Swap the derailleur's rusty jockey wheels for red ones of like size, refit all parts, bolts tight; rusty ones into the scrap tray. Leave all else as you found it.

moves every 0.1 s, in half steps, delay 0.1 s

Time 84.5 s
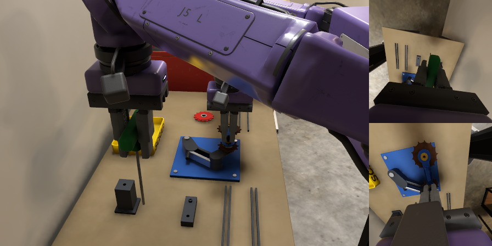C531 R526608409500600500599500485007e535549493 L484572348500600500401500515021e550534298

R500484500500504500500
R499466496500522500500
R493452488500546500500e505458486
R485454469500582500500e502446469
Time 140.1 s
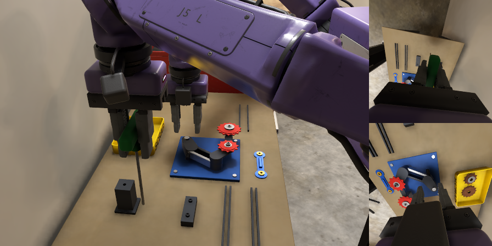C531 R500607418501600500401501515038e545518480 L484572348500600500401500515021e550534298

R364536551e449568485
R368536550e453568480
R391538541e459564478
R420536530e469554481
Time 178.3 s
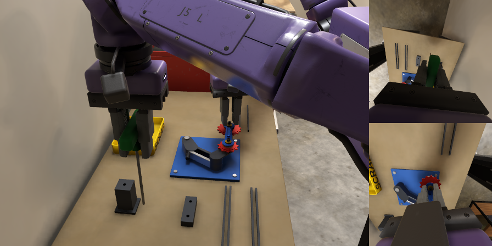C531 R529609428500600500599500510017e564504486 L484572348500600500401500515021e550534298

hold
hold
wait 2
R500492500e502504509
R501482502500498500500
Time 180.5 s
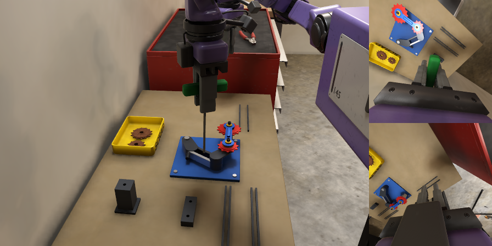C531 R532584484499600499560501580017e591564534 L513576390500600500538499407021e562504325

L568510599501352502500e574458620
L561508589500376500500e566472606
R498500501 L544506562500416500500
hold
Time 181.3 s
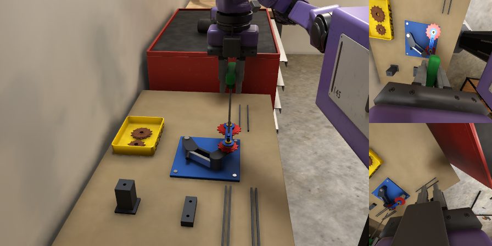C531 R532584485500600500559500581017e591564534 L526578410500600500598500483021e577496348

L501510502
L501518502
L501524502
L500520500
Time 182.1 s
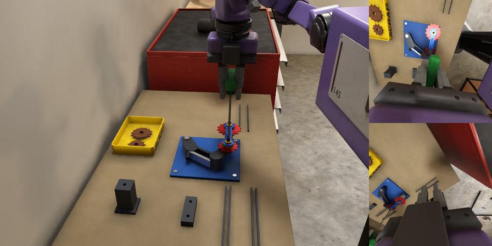C531 R532584485500600500559500581017e591564534 L526582410500600500598500483021e576496349

L502506499
hold
hold
hold
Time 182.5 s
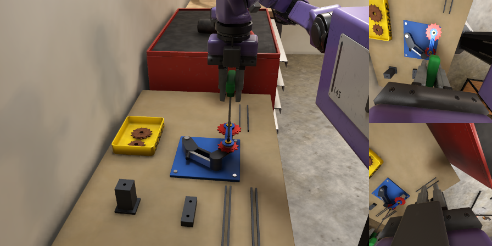C531 R532584485500600500559500581017e591564534 L526583410500600500598500483021e576496350

L500500500499546498500
L503500500499592498500e456516461
L502500499499634498500
L502500499502650499500
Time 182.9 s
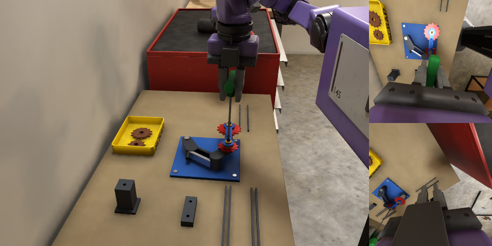C531 R532584485499600500559500581017e591564534 L527583410499600499594500467021e574497348

L500500497502656496500e425540436
L500500497500658497500
L500500497500658497500e426552443
L500500497500658497500
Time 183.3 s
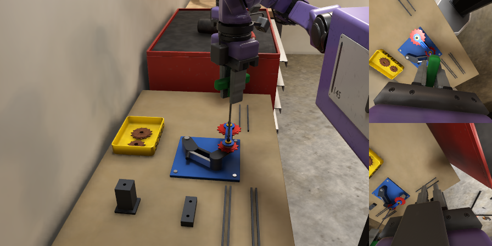C531 R532584485499600500559500581017e591564534 L527583410499600500542500409021e564502339

L500500497502658499500e430562452
L500500497502658499500
L499500498502658499500e435570463
L500500500500658497500
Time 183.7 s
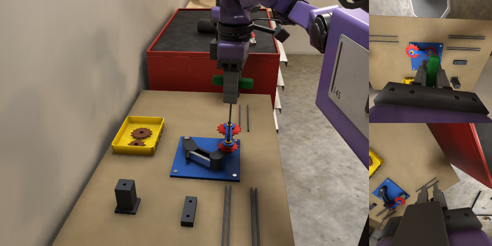C531 R532584485499600500559500581017e591564534 L527583409499600500461499408021e554510332

L498500501500658497500e442574476
L498500501500658497500
L500500500502658499500e450578483
L500500500502658499500
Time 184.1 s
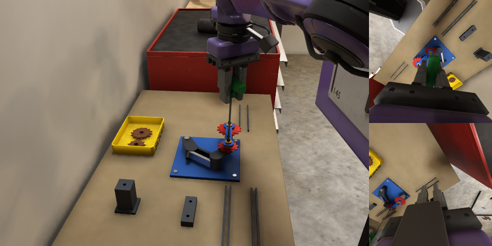C531 R532584485499600500559500581017e591564534 L526583409500600499406500467021e545520328

L500500500502658499500e456580491
L500500500502658499500
L501500502500660497500e463582500
L501500502500660497500
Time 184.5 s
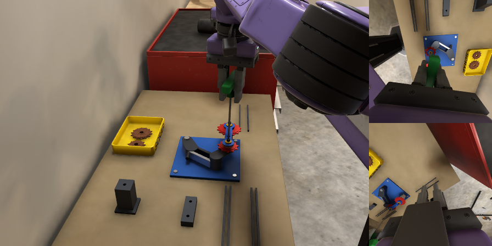C531 R532584485500600500559500581017e591564534 L526583409499600499412500548021e538532327

L501500502500660497500e470584510
L501500502500658497500
L501500502502658499500e476586515
L501502502502658499500
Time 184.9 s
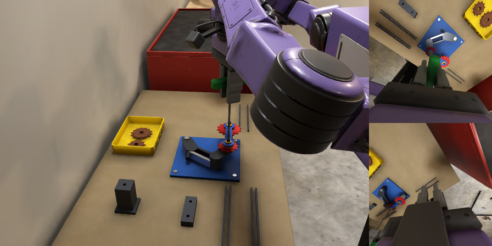C531 R532584485500600500559500581017e591564534 L526583409499600499477501597021e534543328

L501502502502658499500
L501502502500658497500e490556517
L501502502499658498500e495532514
L501502502499658498500e498514504
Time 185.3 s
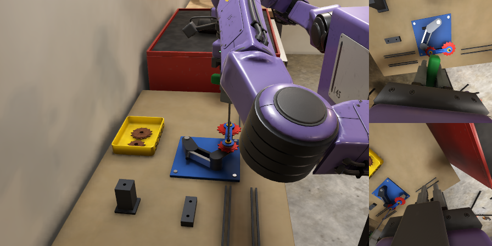C531 R532584485499600500559500581017e591564534 L526583410499600500556501583021e531554330

L503502500500660500500e500502500
L503502500500656500500e500500500
L503500500500632500500
R500500500 L501500502499602498500
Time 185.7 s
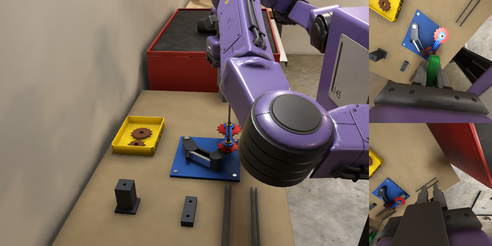C531 R532584485499600500559500581017e591564534 L526583410499600500599501514021e531556331

L501492502499564498500
L501488502502526499500
L500486500503468500500
L500490500503412500500
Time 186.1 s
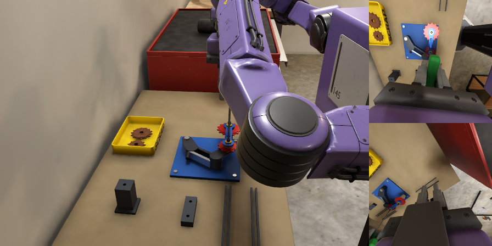C531 R532584485500600500559500581017e591564534 L526582410500600499596500471021e531557332

L499496498500370500500
L499498498500348500500
L498498497500340500500e521420482
L499498498500338500500
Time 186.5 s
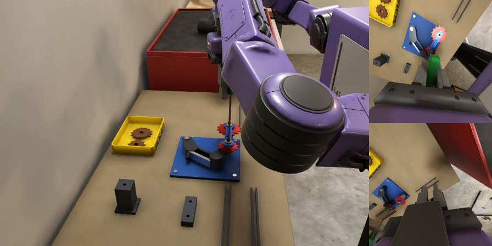C531 R532584485500600500559500581017e591564534 L526581410500600500594500534021e533545328

L498498497500338500500e526424488
L499498498500338500500
L499498498501338502500e534424495
L500500497501338502500
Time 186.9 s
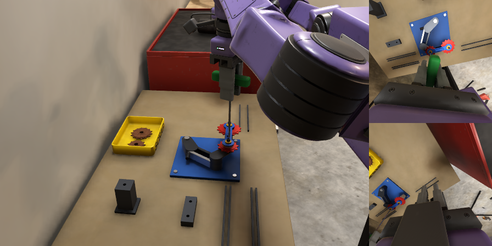C531 R532584485500600500559500581017e591564534 L526581410500600500546500589021e536536327

L500500497501338502500e541426502
L500500497500338500500
L500498497502338499500e547428510
L500498497500336500500
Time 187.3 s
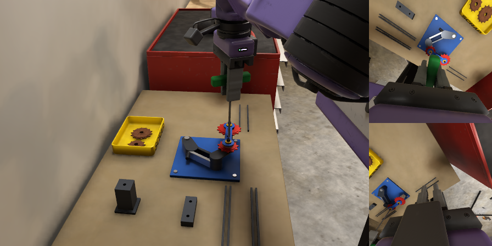C531 R532584485500600500559500581017e591564534 L526581409500600500464500593021e542525327

L502498499500336500500e554432519
L502498499500338500500
L502498499500338500500
L502498499500338500500e558442532
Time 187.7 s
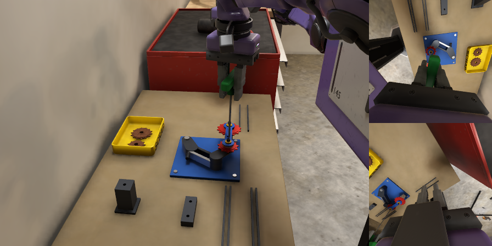C531 R532584485500600500559500581017e591564534 L526581409500600500406500534021e550514330

L503500500500338500500e555448534
L503500500500338500500
L501500502500338500500e562454544
L501498502500338500500
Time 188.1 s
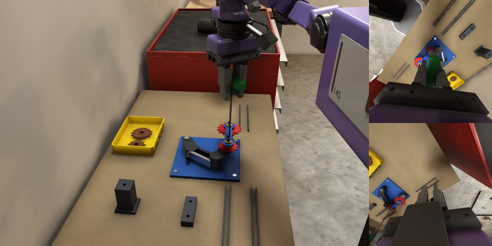C531 R532584485500600500559500581017e591564534 L527581409500600500412500452021e559505335

L500498503500336500500e568462552
L498498501501336502500e550474540
L498498501501338502500e533484528
L498500501500338500500e516492515
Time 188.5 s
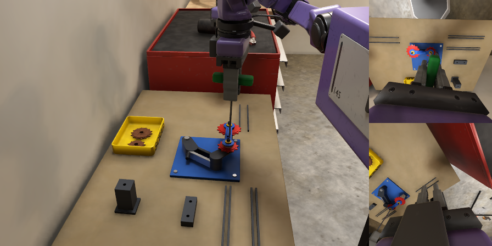C531 R532584485500600500559500581017e591564534 L527581410500600500479500402021e569499343

L498500501500338500500e506498508
L498500501500338500500e510496513
L498500501500338500500
L498500501500346500500e547486543
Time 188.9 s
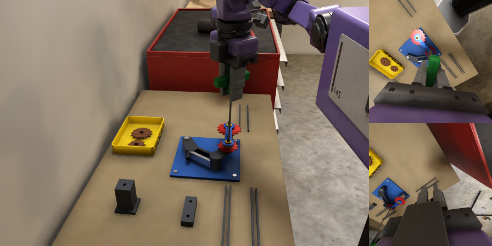C531 R532584485500600500559500581017e591564534 L527581410500600500560500420021e571498345

L500498500500384500500
L500498500
hold
L499500498500490500500
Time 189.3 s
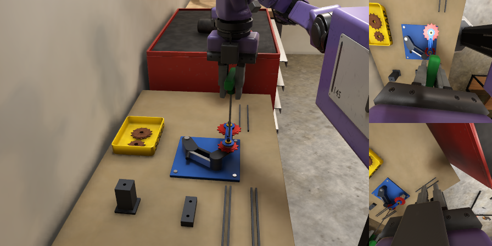C531 R532584485500600500559500581017e591564534 L527581410500600500597500475021e577496350

L499500498
hold
hold
L500502500
L500506500
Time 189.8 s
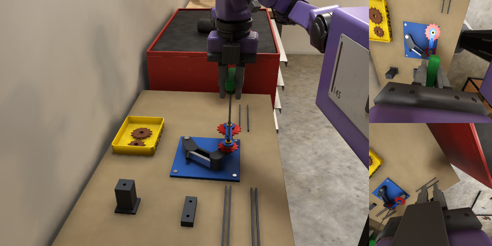C531 R532584485500600500559500581017e591564534 L526581410500600500598500480021e578496351

L500508500
L500508500
L500506500
L500506500
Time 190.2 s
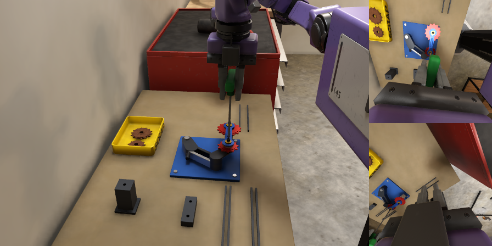C531 R532584485500600500559500581017e591564534 L526582410500600500598500479021e578496351

L500504500500498500500
hold
hold
hold
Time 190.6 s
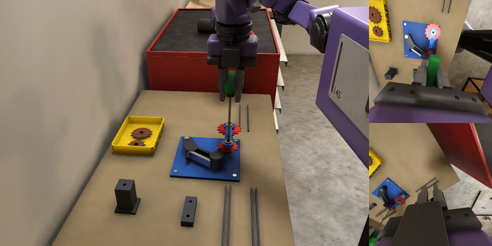C531 R532584485500600500559500581017e591564534 L526583410500600500598500480021e578496352

L503500500500546500500e478506477
L503500500500594500500
L503500500502634499500
L502500499502650499500e430526435
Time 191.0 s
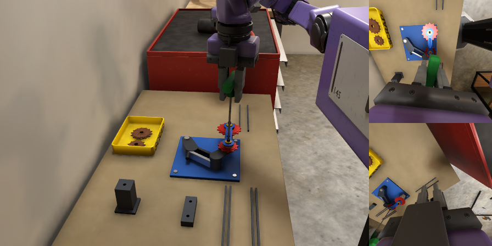C531 R532584485499600500559500581017e591564534 L527583410499600499590500456021e576497350

L500500497502656496500
L502500499503658498500e424540437
L502500499500658497500e424548442
L502500499502658499500
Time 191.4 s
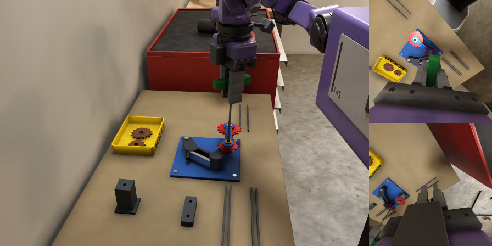C531 R532584485499600500559500581017e591564534 L527583410499600500529500404021e565501341

L502500499502658499500
L499500498500658497500e432562456
L499500498500658497500
L499500498500658497500e435572466
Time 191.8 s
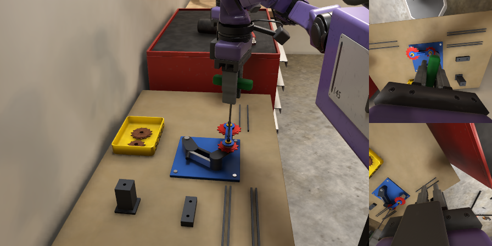C531 R532584485499600500559500581017e591564534 L527583409499600499449499414021e555508333

L500500500500658497500
L500500500502658499500e444576474
L500500500502658499500
L500500500502658499500e451578484
